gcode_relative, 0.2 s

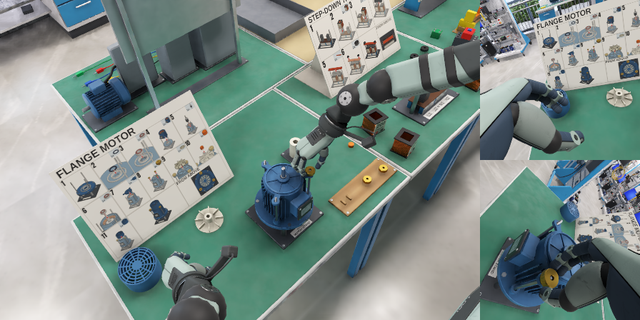R 531 -140 189, 1 -1 -100, 35 94 0, 27, tips 12 20 104, 20 59 106, 5 59 105, -9 34 54. L 502 225 229, 22 -46 -86, -90 -43 0, 38, tips 13 -14 104, 20 -65 106, 5 -65 106, -8 -34 56. Base. Camera 179 297 902, 53 -35 -77, -64 -76 -10

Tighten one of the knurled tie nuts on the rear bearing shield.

T1 G91 G1 X-0.1 Y0.4 Z0.4 A-0.2 B0.1 C23.4 S27.0
T2 G91 G1 X0.0 Y0.0 Z0.0 A0.0 B0.0 C0.0 S38.2
